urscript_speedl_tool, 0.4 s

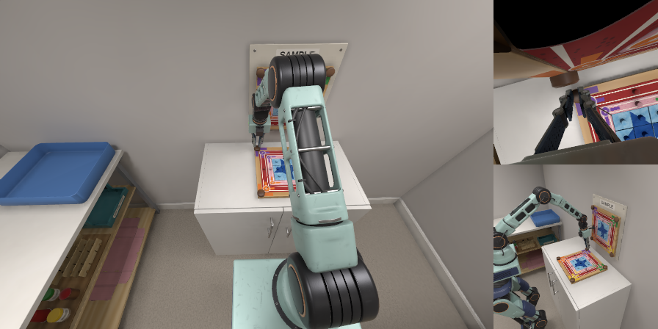R 54 651 678, -1 98 21, 100 0 3, 14. Base. Camera 1509, 0 77 63, 100 0 0

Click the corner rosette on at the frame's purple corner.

speedl(in_tool([-0.007, 0.000, 0.036, 0.00, 0.00, 0.00]), a=5)
rq_move(230)
set_base([0.000, 0.000, 0.000])
